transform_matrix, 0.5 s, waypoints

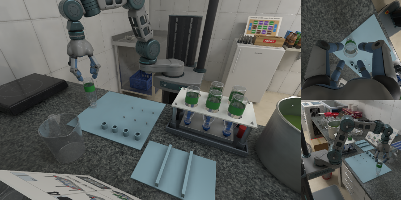R 486 -312 198, 0 0 -100, -11 99 0, 64, tips 0 -41 157, 42 0 157, 0 41 157, -41 0 157. Base. Camera 978 218 484, -78 -32 -55, -38 92 1
matrix: -0.994 -0.108 -0.004 0.486 -0.108 0.994 0.002 -0.312 0.004 0.003 -1.000 0.198; gripper: 0.064; thumb: 0.000 -0.041 0.157; index: 0.042 0.000 0.157; middle: 0.000 0.041 0.157; ring: -0.041 0.000 0.157
base: 0.000 0.000 0.000

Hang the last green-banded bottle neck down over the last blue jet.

matrix: -0.994 -0.108 -0.004 0.487 -0.108 0.994 0.002 -0.312 0.003 0.002 -1.000 0.159; gripper: 0.053; thumb: 0.000 -0.034 0.157; index: 0.034 0.000 0.157; middle: 0.000 0.033 0.157; ring: -0.033 0.000 0.157
